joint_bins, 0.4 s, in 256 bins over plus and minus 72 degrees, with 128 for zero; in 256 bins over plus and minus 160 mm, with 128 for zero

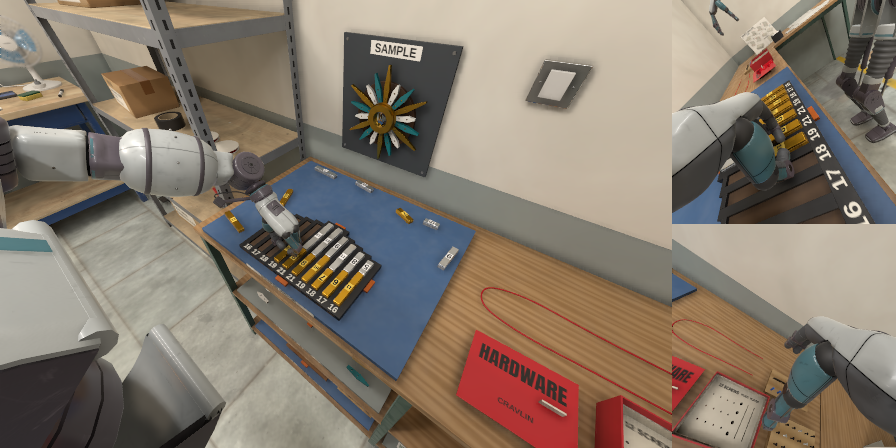R joints 14 90 19 130 -106 72 -138, 556 -414 319, 0 0 -100, 100 0 0, 119, tips 21 -14 152, 30 130 154, 6 130 155. L joints 112 90 -119 105 133 -58 -96, 458 464 36, 1 -13 -99, -4 99 -13, 5, tips 25 -40 133, 26 -75 136, 9 -56 79. Torso joints 498. Base. Head 39 44. Camera 168 51 618, 56 45 -70, 63 -78 0

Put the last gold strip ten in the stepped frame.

128 127 128 128 128 128 128 255 128 128 128 128 128 128 128 128 128 129 130 131 130 126 125 133 21 127 131 128 128 124 128 128 129 133 128 128 128 128 128 128
